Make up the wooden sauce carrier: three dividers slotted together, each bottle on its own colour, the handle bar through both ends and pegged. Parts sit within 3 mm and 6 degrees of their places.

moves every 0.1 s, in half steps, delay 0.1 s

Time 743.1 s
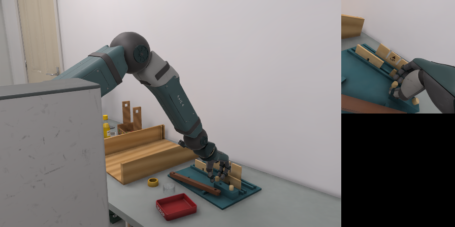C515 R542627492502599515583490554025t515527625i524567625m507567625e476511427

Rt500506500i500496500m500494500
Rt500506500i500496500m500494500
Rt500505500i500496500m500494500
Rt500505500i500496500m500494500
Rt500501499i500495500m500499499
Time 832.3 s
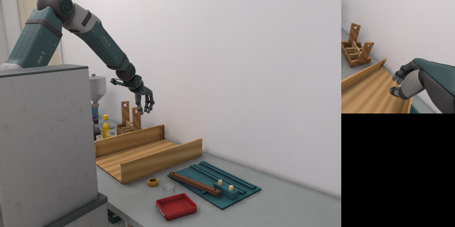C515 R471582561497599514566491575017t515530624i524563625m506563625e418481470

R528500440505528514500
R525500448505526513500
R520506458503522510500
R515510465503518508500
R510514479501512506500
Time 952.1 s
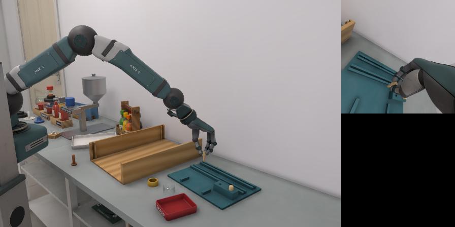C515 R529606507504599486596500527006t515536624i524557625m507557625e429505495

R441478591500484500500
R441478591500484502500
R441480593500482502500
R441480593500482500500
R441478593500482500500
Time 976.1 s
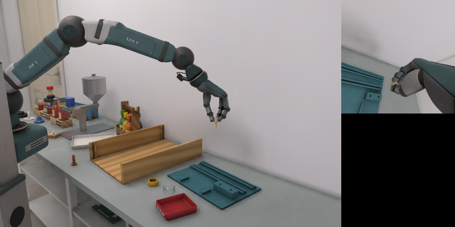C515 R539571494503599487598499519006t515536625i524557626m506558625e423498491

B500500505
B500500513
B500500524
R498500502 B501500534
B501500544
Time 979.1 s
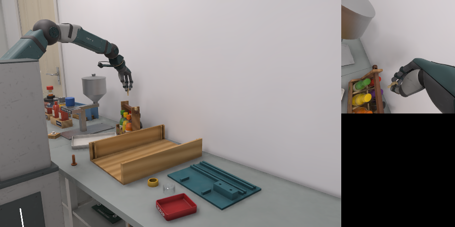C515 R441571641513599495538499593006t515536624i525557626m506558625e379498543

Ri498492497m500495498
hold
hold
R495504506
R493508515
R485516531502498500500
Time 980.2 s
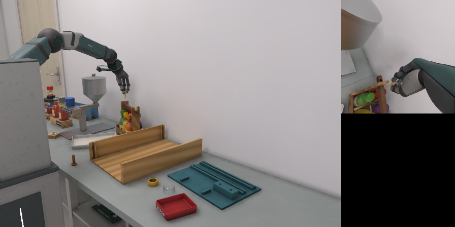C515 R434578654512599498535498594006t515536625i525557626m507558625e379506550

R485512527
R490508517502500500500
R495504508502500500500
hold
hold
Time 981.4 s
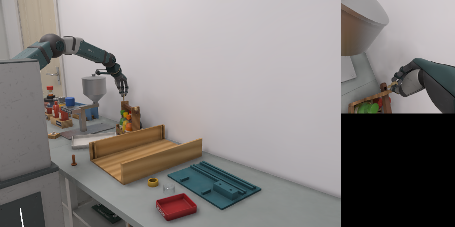C515 R431583659512599501534495594006t515536625i525557626m507558625e379511554

R500510500
hold
R500502498
Rt503514496
R500500500
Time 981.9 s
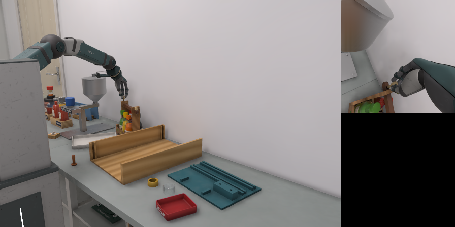C515 R431585659512599501534495594006t515536625i525557626m506558625e379512554

hold
Ri497491496m500495498
Rt503515495i497490496
hold
hold
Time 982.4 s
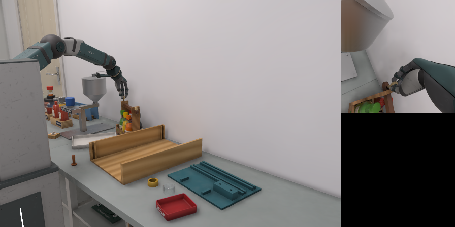C515 R431585659512599501534495594005t516537625i525557626m506558625e379512554

R500500500498500500500
R500500500498498500500
R500504500
R500506500
R500508500
R500510500
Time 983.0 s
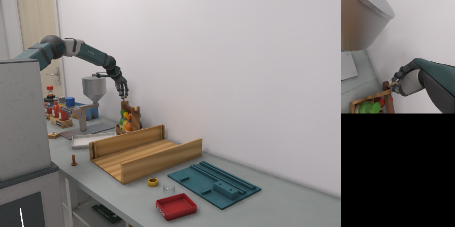C515 R431586659512599500533496594005t516537625i525557626m506558625e379512555

R500512498
R500514500
R500512500
R500512500
hold
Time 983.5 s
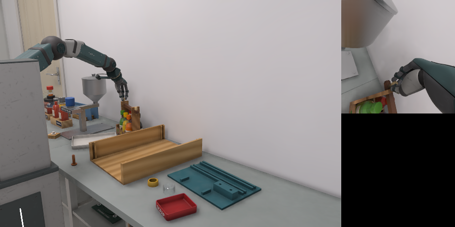C515 R431588659512599500533496594005t515537625i525557626m506558625e379513555

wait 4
R500504502t502514495
R498502504t501513496i497491497
Rm500496498
Rt502512496i498491497
hold
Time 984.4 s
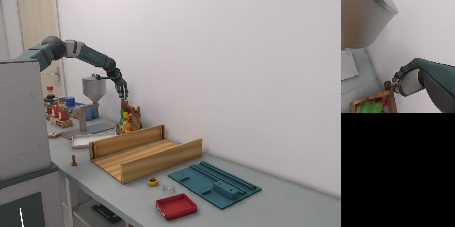C515 R431588659512599500533496594006t515537625i524557626m506558625e379513555

Rm500496499
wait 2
Ri498492497
Rt501506498i499496498m500498499
Rt500501500i499500500m500500499
Rt500498500i500502500m500502500
Rt500496500i500504500m500504500
Rt500494500i500506500m500506501
Rt500494499i500506499m500506500
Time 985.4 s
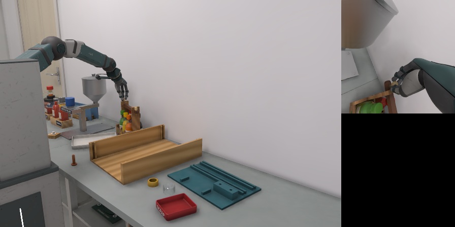C515 R431588659512599500533496594009t515535625i525559626m506560625e379513555

Rt501494500i499503500m500503500
Rt501494500i499500500m500499500
hold
hold
hold
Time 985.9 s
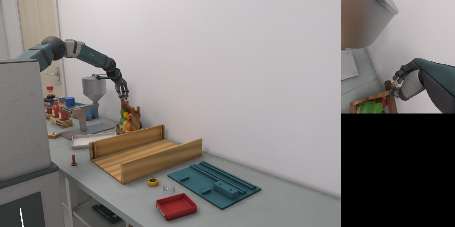C515 R431588659512599500533496594019t515529624i524563626m506564625e379513555

hold
R500494500t501499501
R500484500
R502478502498502502500t500501501
R502480502497506506500t499503500
R504488502497508508500
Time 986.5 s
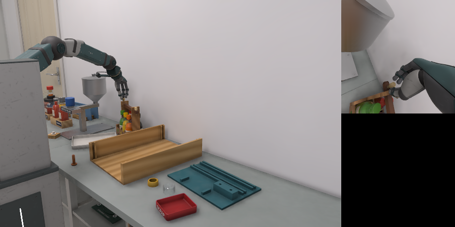C515 R431585659511599499534497594020t516528625i524563626m506563625e379513555

R504492502497508508500
Rt500501500
R500500500500502502500
hold
hold
Rt500506500i500494500m500495500
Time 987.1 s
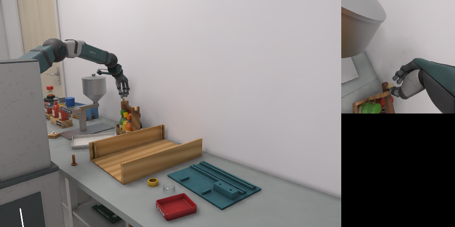C515 R432584660506600497538500592017t515531625i524563626m506563625e380515556

hold
Ri500494500m500495500
Rt500505500i500493500m500495500
Rt500505500i500494500m500495500
Rt500505500i500494500m500495500
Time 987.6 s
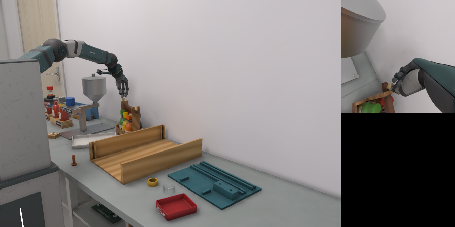C515 R432584660506600497538500592003t515537625i524555626m506557626e380515556

Rt500505500i500496499m500495500
Rt500505499i499496499m500497499
Rt501509497i499495498m500496498
Rt501508497
Rt500503499i499498499m500499500
R498504502t500503499i499498499m500499499
R498506502
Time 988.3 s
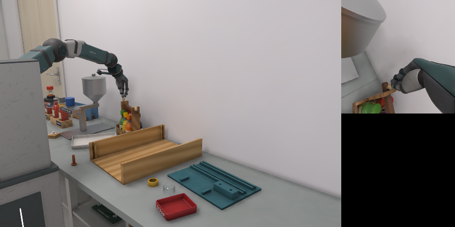C515 R432584660506600497538500592000t515543624i524550626m507552625e380515556

R498508502
R500508500
R500510498
R498512496t501508497i499496498m499497499
R498514498t501506498i499495499
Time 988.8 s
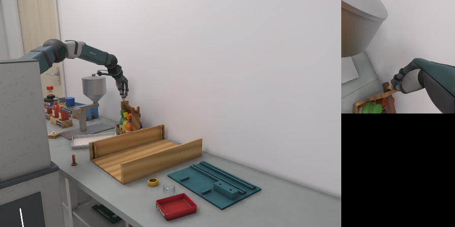C515 R431585660506600497538500592000t515542624i524551625m507552624e380516556

R498516498t501507498i499496499
R500518500t501507497
R500516500t501509497i498495498m500497499
R500516500
R498518498t502511496i499496498m500497499
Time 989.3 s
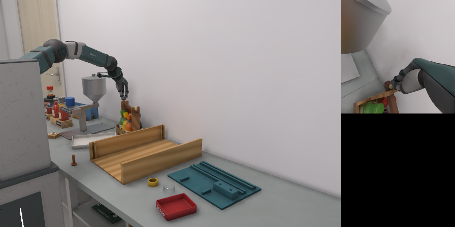C515 R431588660506600497538500592000t514543624i523549625m506550624e380516556

R498518500t502512496m500496499
R500518500
R500524500t502511497m500497499
R500526500t502509497i499498499
R500530500t502508497i499499499m500498499
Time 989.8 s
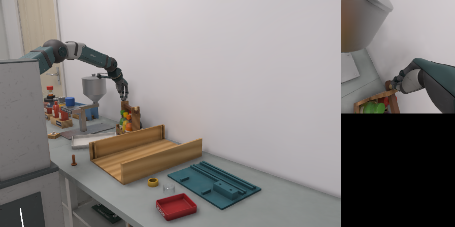C515 R431589660507600498538499592000t514543624i523547625m506550624e380517557

R500528500
R498524500t502509497i499498499m500497499
R498522502t502512496i499497498m499496498
hold
hold
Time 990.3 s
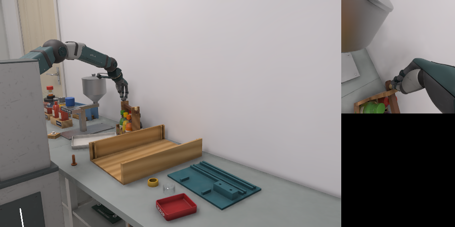C515 R431589660507600498538500592000t514543624i523548625m506550624e380517557

R500510500
R500498500
R500478500
R500460500
R498460500
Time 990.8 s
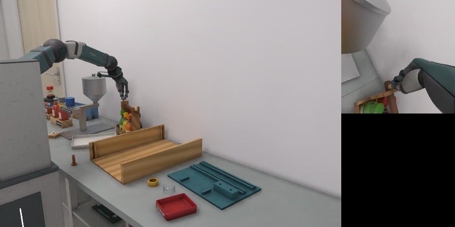C515 R431586659506600497538500592000t514543624i523548625m506550624e380516556

R498476500
R500490502
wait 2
Rt502509497i500498499m500497499
Rt502503499i500501500m501499500
Rt501502499i501502500m500500501
hold
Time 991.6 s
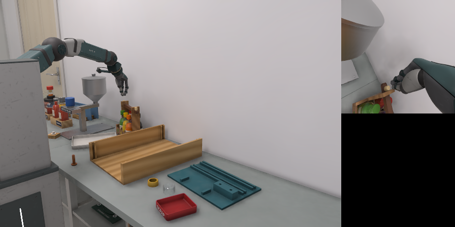C515 R431582660506600497538500592000t514542624i523548625m506551625e380514556

hold
hold
hold
hold
hold
Rt500503499
Ri501503501
hold
Ri501502500m501499499
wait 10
Ri501503500
hold
hold
hold
hold
hold
hold
hold
Rt500502499m499500500
hold
Rt500503499
Ri500502500m500499499
R500502500
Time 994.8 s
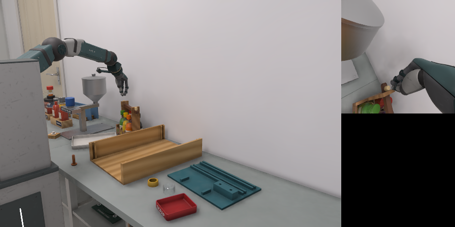C515 R431582660506600497538500592000t514541624i524548625m506551625e380514556

R500508500t501504499m500499500
R500516502i501502500
R498526504
R498528504
R498522504t501503498
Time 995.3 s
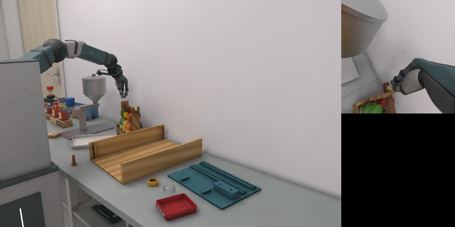C515 R431586660506600497538500592000t514542624i524548625m506551625e380516556

R500512502t501503499
hold
R500502500
hold
hold
hold
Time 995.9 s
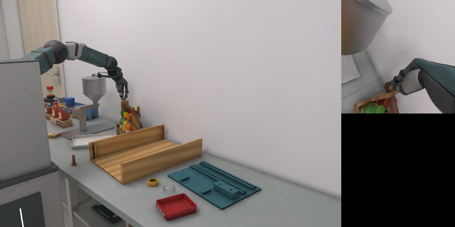C515 R431588661506600497538500592000t514541624i524547625m506551625e380517557

R500502500
R500506500
R498508500
R498510500500498500500t501505498m500499499
R498512500t501510496i499499499m500496498
R498512500t502514495i499497498m500495498
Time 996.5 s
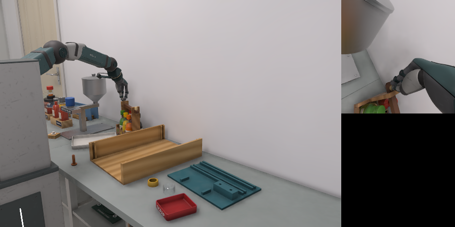C515 R431589661507600498538500593000t514541624i524547625m506550624e380517557

R498510500500500500500t502509497i499498499m500498499
R498512500t502507499m500499500
hold
Rt502508498
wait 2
R498502500
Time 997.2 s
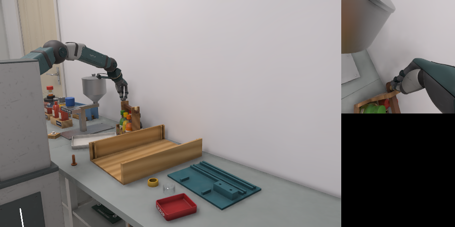C515 R431589661507600498538499593000t513542624i523546624m506550624e380517557

R498492500
R498474500t502506498i500502500m500499500
R500460500
R500464500t502507498i500501500m500498499
R500478500t502509497i500499499m500497498
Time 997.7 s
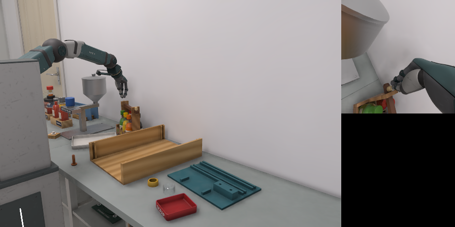C515 R430584661507600498537500593000t513542624i523547625m506551625e380516556

R500490500t502510497m500496498
Ri499499499
Ri499499499
Rt502504499i500501500m500499500
Rt502503499i501502500
Rt501503499m499500500
Rt501502499i501503501
hold
Rt501503499
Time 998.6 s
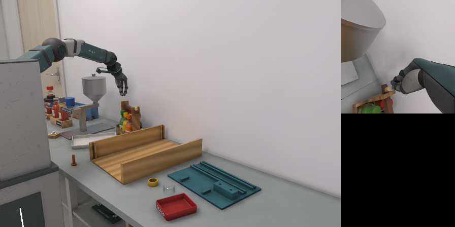C515 R430582661507600498537500593000t513542624i524548625m506552625e380515556

Rt501504499i501501500m501499499
hold
hold
Rt501503499i500502500m500499500
hold
Rt501502499
Rt501503499
Ri501502500m500498499
hold
hold
Ri501503500
hold
hold
hold
hold
hold
hold
Rt500503499
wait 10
R500490500i501503501m500499500
R500478498t500493501i504514504m500508502
R507462491500506504500t500473502i504531504m501522502
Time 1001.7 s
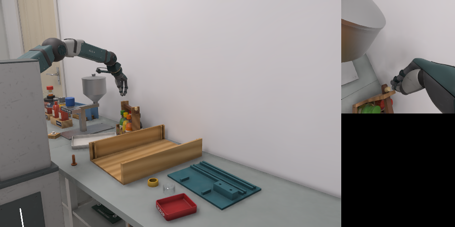C515 R431581661507600498537500593000t513541624i524548625m507551625e380515556

R514454479499512508500t499461501i503544502m502540501
R528466462501520512500t501464499i499537498m500532499
R537488447501528514500t501476498i498522497
R542500442500532518500t501489498i497511497m498510498
R542502442498532518500i499508497
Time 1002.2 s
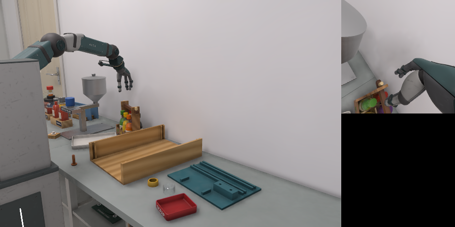C515 R435573653498600497550503587072t514502625i526589628m507589626e381509552

R542502442498532518500i499507498
R542502442501532516500t501500501i500506498
R539502445501530514500i500505498
R533502451499526512500t501501500i500505498
R528500460499522510500i500505498
